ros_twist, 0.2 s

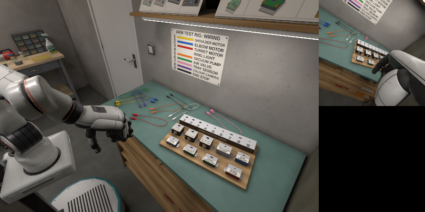R 399 -320 291, 0 0 -100, 100 0 0, 70, tips 22 3 177, 22 126 178, 9 62 105, -14 57 94, -30 55 85. Base. Camera 362 -752 731, 38 70 -60, 85 -52 -7

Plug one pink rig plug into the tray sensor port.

twist: {linear: {x: 0.000, y: 0.000, z: 0.000}, angular: {x: 0.00, y: 0.00, z: 0.00}}
gripper: {position: 0.054}
thumb: {thumb_x: 0.000, thumb_y: 0.044, thumb_z: 0.000}
index: {index_x: 0.000, index_y: -0.029, index_z: 0.000}
middle: {middle_x: 0.000, middle_y: 0.000, middle_z: 0.000}
ring: {ring_x: 0.000, ring_y: 0.000, ring_z: 0.000}
little: {little_x: 0.000, little_y: 0.000, little_z: 0.000}
cmd_vel: {linear: {x: 0.000, y: 0.000}, angular: {z: 0.00}}
